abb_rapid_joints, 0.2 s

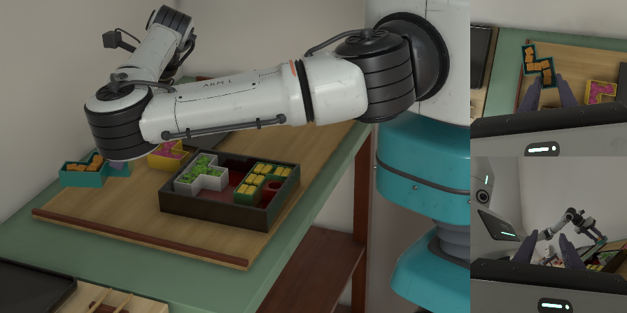R joints -28 6 21 132 -53 82 -32, 263 -117 257, 22 89 39, 77 9 -63, 51. L joints 78 45 -80 103 -124 93 91, 549 265 100, 36 24 -90, 56 -83 1, 36. Torso joints 405. Base. Camera -433 970 748, 62 -62 -49, -73 -68 -5
T_ROB_R: MoveAbsJ [-28.3,5.9,21.5,132.0,-52.6,82.2,-32.3], vmax, fine, tool0;
T_ROB_R: g_MoveTo 50.5;
T_ROB_L: MoveAbsJ [77.7,44.9,-80.5,103.3,-123.7,92.9,90.6], vmax, fine, tool0;
T_ROB_L: g_MoveTo 35.5;
Set_torso [405.0];
Set_base [0.0,0.0,0.0];

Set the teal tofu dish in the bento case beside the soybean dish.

T_ROB_L: MoveAbsJ [77.1,45.8,-80.3,115.6,-123.1,97.1,95.3], vmax, fine, tool0;
T_ROB_L: g_MoveTo 0.0;
Set_base [-0.1,-0.1,0.0];
